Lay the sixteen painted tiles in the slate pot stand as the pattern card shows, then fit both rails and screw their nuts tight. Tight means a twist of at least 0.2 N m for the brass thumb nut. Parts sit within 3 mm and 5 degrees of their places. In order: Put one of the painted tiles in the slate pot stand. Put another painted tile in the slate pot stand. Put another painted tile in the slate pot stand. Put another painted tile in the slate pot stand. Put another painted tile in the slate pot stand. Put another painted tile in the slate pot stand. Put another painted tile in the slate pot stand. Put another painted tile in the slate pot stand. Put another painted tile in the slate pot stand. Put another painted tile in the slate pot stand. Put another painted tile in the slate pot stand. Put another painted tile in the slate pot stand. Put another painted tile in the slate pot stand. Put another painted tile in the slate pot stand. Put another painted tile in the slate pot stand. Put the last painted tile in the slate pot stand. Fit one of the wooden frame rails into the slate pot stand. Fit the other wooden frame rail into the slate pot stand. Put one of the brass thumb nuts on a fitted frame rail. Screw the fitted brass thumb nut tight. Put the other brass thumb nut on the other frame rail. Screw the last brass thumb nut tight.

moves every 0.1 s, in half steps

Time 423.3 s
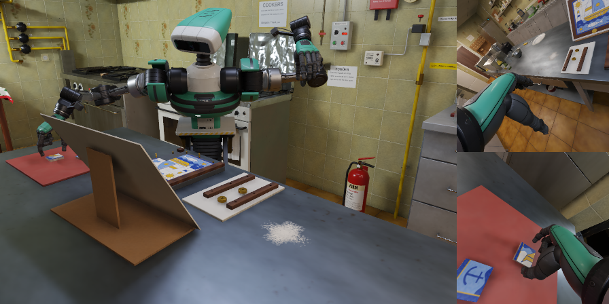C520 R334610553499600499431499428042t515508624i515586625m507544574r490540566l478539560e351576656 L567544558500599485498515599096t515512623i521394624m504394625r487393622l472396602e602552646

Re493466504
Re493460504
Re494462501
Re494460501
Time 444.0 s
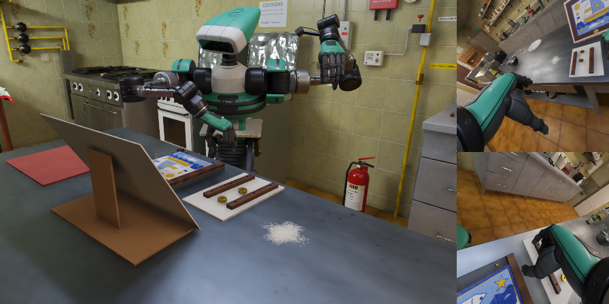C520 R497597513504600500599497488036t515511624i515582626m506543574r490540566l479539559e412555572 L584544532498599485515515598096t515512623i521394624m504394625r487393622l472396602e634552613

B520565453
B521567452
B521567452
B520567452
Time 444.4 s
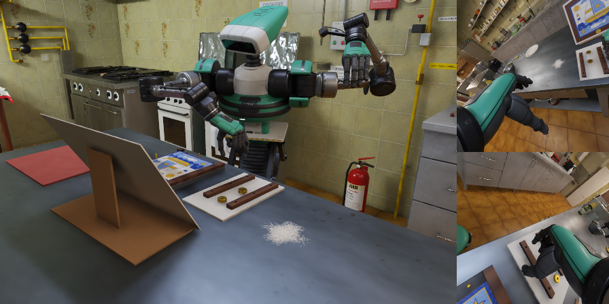C520 R505597502503600500596497474036t515511624i515582626m506543574r490540566l479539559e430555573 L594544509496599486528515595096t515512623i521394624m504394625r487393622l472396602e655552582

B520566452
B519564454
B518560456
B517556459
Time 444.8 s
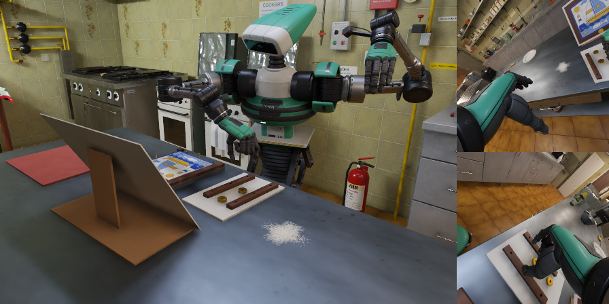C520 R512597491503600499592497461036t515511624i515582626m506543574r490540566l479539559e447555571 L601544485494599486541515590096t515512623i521394624m504394625r487393622l472396602e671552549

B515551463
B513546468
B511539472
B509532477
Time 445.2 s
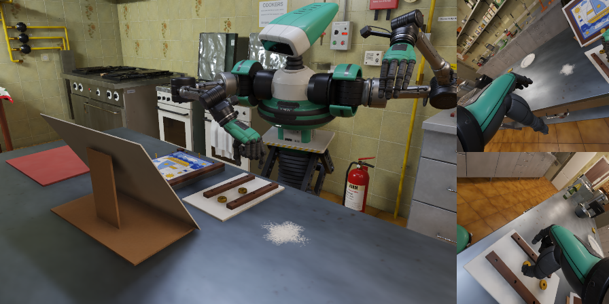C520 R516597482503600499587497451036t515511624i515582626m506543574r490540566l479539559e460555568 L604544467492599487550515585096t515512623i521394624m504394625r487393622l472396602e680552524

R496498503 B506524483
B504516488
B502508494
hold
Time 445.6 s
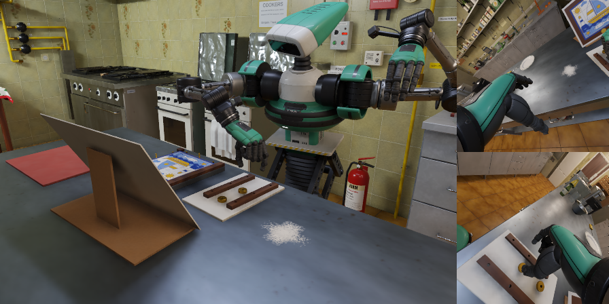C520 R517597478503600499585497448036t515511624i515582626m506543574r490540566l479539559e464555567 L605544460492599488553515583096t515512623i521394624m504394625r487393622l472396602e683552514

hold
hold
hold
hold
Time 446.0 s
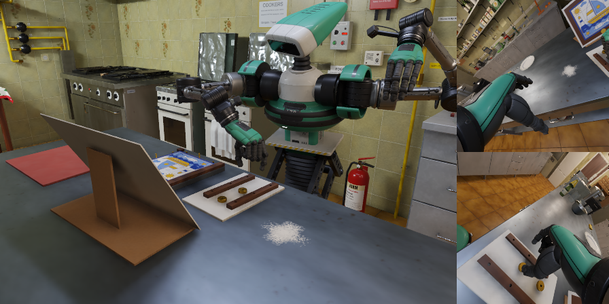C520 R517597479503600499585497448036t515511624i515582626m506543574r490540566l479539559e464555567 L604544461492599487553515583096t515512623i521394624m504394625r487393622l472396602e683552514

hold
hold
R504524479500516500500t500501500i500499500
R509550457500530500500t500507500i500493500
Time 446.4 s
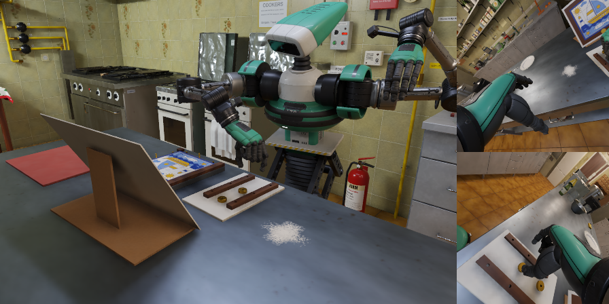C520 R517599477503600499583497444036t515511624i515582626m506543574r490540566l479539559e465556567 L604544461492599487553515583096t515512623i521394624m504394625r487393622l472396602e683552515

R511558447500534500500t500512500i500489500
R510550451500532500500t500504500i500496500
R506530471498520499500i500499500
Rt500502500i500497500
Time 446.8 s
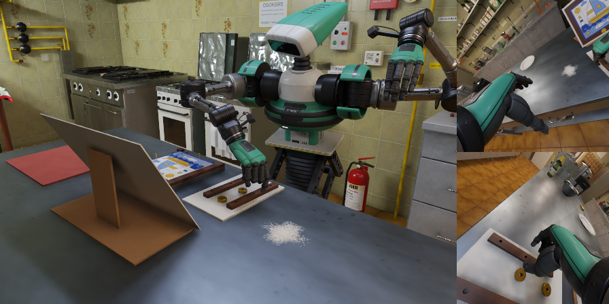C520 R519609468503600499570497429026t515518624i515575626m506543574r490540566l479539559e468559562 L604544460492599487553515583096t515512623i521394624m504394625r487393622l472396602e683552515

hold
Rt500505500
Ri500496499
Rt500508498i500491498m500500498r500500498l500500499
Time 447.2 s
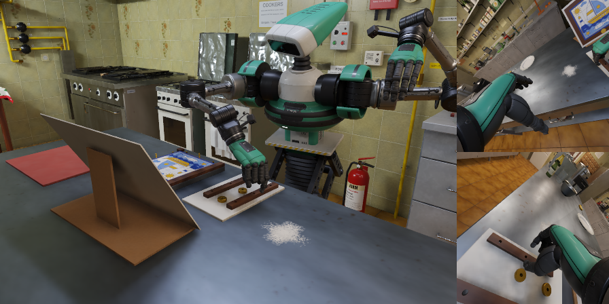C520 R519609468503600498570496428020t516522624i516570625m506543574r490540566l479539559e468559562 L604544461492599487553515583096t515512623i521394624m504394625r487393622l472396602e683552515

Rt499501500i499500500m499500500r499500500l500500501
Rm500500501r500500501
R500500500l500500501
R496508498t500499500i500502500
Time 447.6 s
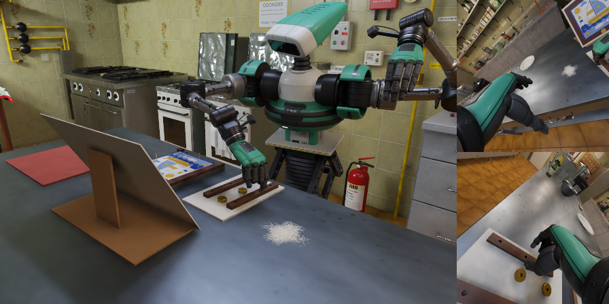C520 R519609468503600498569496428018t515524624i515570625m506543574r490540566l478539560e468559562 L604544461492599487553515583096t515512623i521394624m504394625r487393622l472396602e683552515

R495514497
R496516498
R500516500
R504510497
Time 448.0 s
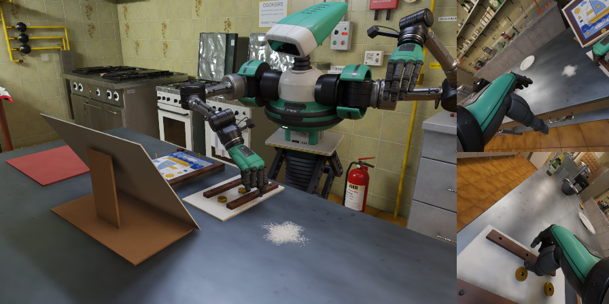C520 R518613467503600498569496428018t515524624i515570625m506543575r490540566l478539560e468561562 L604544461492599487553515583096t515512623i521394624m504394625r487393622l472396602e683552515

R505504494e506494492
R505504496
R500506500
hold
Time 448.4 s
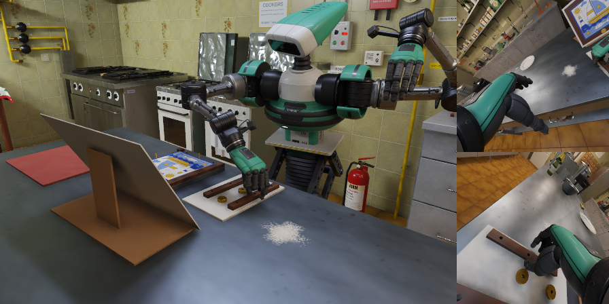C520 R519614466503600498570496428018t515524624i515570625m506543575r490540566l478539560e469560561 L604544461492599487553515583096t515512623i521394624m504394625r487393622l472396602e683552515

hold
hold
hold
Rt500505500i500495500
hold
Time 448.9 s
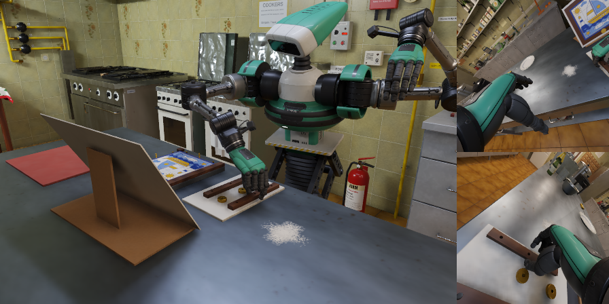C520 R519614466503600498570496428015t515526624i515568625m506543575r490540566l478539560e469560561 L604544461492599487553515583096t515512623i521394624m504394625r487393622l472396602e683552515

hold
Rt500504500i500495500
Rt500504500i500495500
Ri500495500
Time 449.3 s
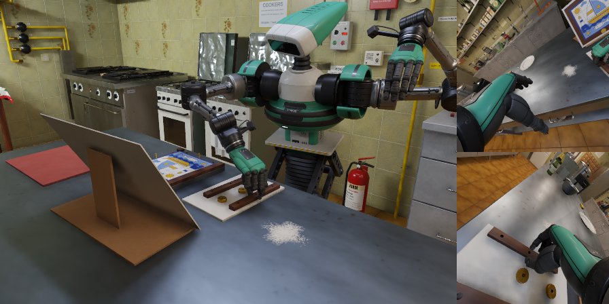C520 R519614466503600498570496428009t515529624i515564626m506543575r490540566l478539560e469560561 L604544461492599487553515583096t515512623i521394624m504394625r487393622l472396602e683552515

Rt500501500i500498500
Rt501506498i501493498m500500498r500500499l501500499
Rt501511497i502489496m500500497r500500497l501500497
Rt501512496i502488495m500500497
R502488501t501513496i502488496m500500497r500500497l501500497
R502468501m500500497r500500497l501500497
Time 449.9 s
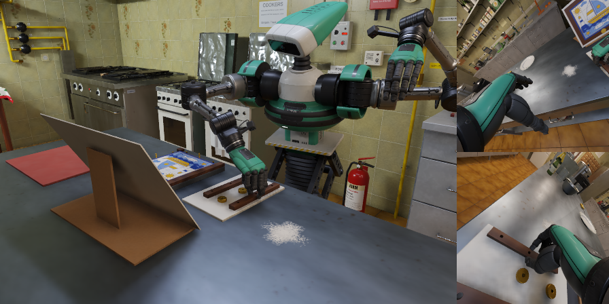C520 R519614467503600498570496428007t515530624i516561625m507544571r491540563l479539557e469560561 L604544461492599487553515583096t515512623i521394624m504394625r487393622l472396602e683552515

R492450507m500500497
R479442519m500500497r500500497l500500498
R458446537m500500497r499500497l500500498
R433458560e458480564
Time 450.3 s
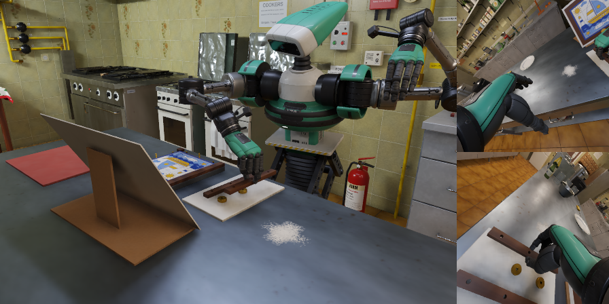C520 R514603470503600498569496428007t515531624i516562625m507544568r491540560l479539554e465556566 L604544461492599487553515583096t515512623i521394624m504394625r487393622l472396602e683552515

R419474575t501512497m500500497r500501497l500501498
R410488582
R408498583502498501500m500500497
R406502582m500501498r499501499l500501499e471504591
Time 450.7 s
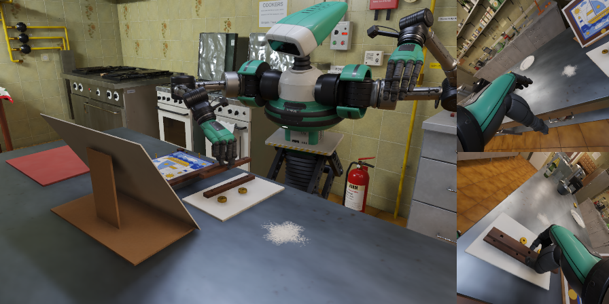C520 R495599487503600497570496428007t515531624i516562625m507544565r491541557l479540552e456556585 L604544461492599487553515583096t515512623i521394624m504394625r487393622l472396602e683552515

R408502583e478502590
R407502585e486504585
R407500585r500502499l500501499e492504581
R407500585503498499500e497504580
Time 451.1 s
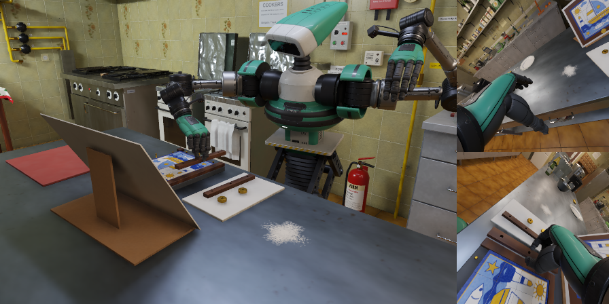C520 R475599504503600497570496429008t515531624i516562625m507545563r490542556l478541551e452556604 L604544461492599487553515583096t515512623i521394624m504394625r487393622l472396602e683552515

R406500582e501504568
R406502582e505502565
R406502582e507500560
R406502582
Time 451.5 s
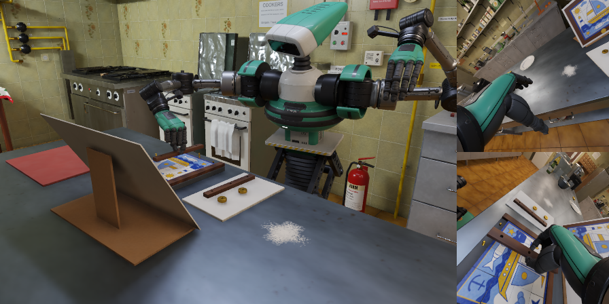C520 R455599522503600498570496429008t515531624i516562625m507545563r490543556l478542551e452557619 L604544461492599487553515583096t515512623i521394624m504394625r487393622l472396602e683552515

R409502581
R415506578
R431514564
R451526542
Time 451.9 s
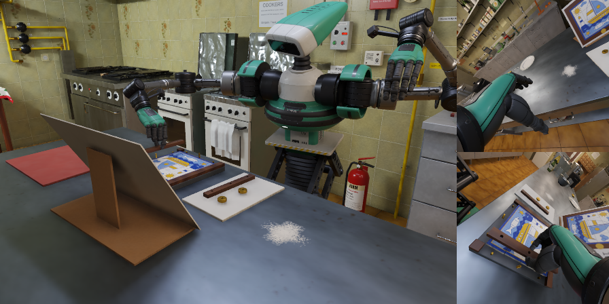C520 R437601538504600498570496429008t515531624i516562625m507545563r490543556l478542551e454557627 L604544461492599487553515583096t515512623i521394624m504394625r487393622l472396602e683552515

R473526522502498501500
R489514508
hold
hold
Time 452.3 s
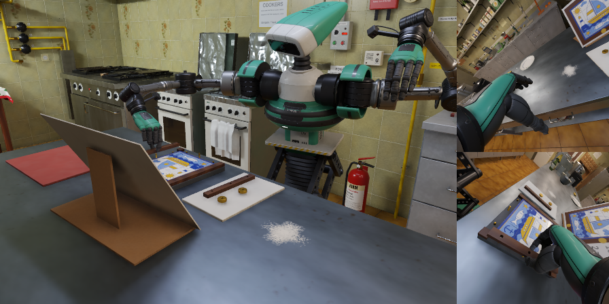C520 R434604541504600499571496430008t515531624i516562625m507545563r490543556l478542551e454558627 L604544461492599487553515583096t515512623i521394624m504394625r487393622l472396602e683552515

hold
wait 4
R503500499
hold
hold
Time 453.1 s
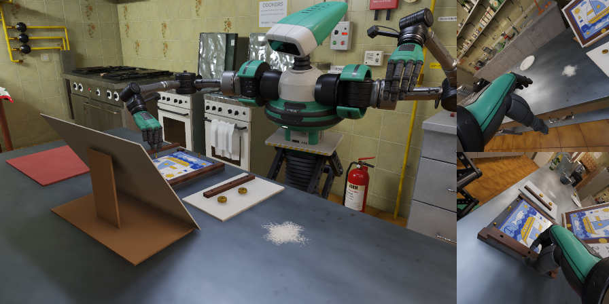C520 R434604540504600499571497430008t515531624i516562625m507545563r490543556l478542551e454558627 L604544461492599487553515583096t515512623i521394624m504394625r487393622l472396602e683552515

R500498500
hold
R496498498499502497500
R495498497499504497500
R496500498499504497500
R500504500
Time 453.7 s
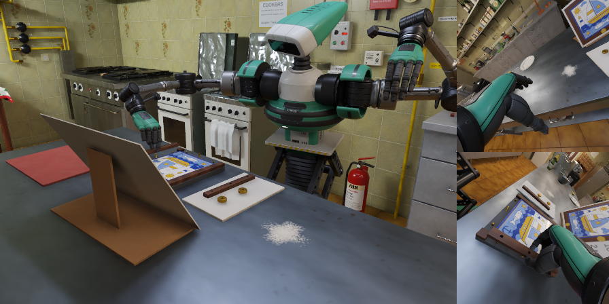C520 R433604540505600498570495428008t515531624i516562625m507545563r490543556l478542551e454558627 L604544461492599487553515583096t515512623i521394624m504394625r487393622l472396602e683552515

R500506500
R500506500
R500508500
R500512500
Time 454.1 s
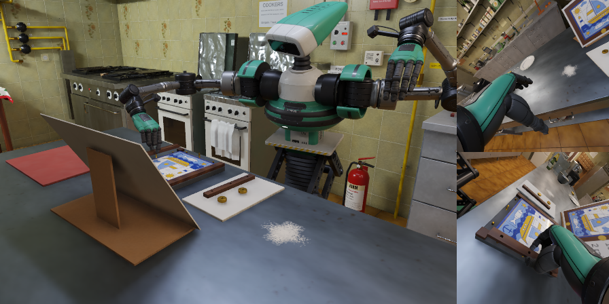C520 R433606540505600498569495428008t515531624i516562625m507545563r490543556l478542551e454559627 L604544461492599487553515583096t515512623i521394624m504394625r487393622l472396602e683552515

R500512500
R502512501
R502512501
R500512500
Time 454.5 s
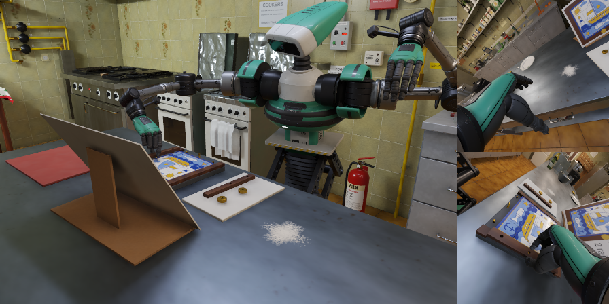C520 R434609540505600498569495428008t515531624i516562625m507545563r490543556l478542551e454559627 L604544461492599487553515583096t515512623i521394624m504394625r487393622l472396602e683552515

R500508500
hold
hold
Rt501507498i501494498
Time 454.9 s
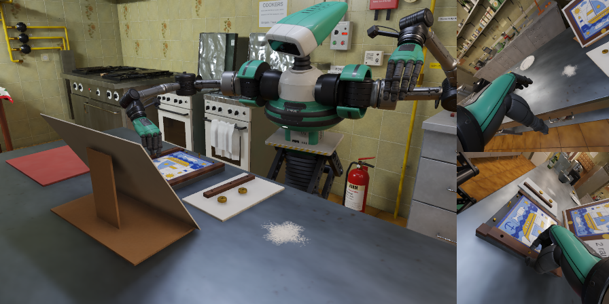C520 R434610540505600498569495428008t515531624i516562625m507545563r490543556l478542551e454559627 L604544461492599487553515583096t515512623i521394624m504394625r487393622l472396602e683552515

R500498500t500501500i500499500
Rt500499500i500501500
R500496500t500498500i500502500
R500488500t500498500i500502500
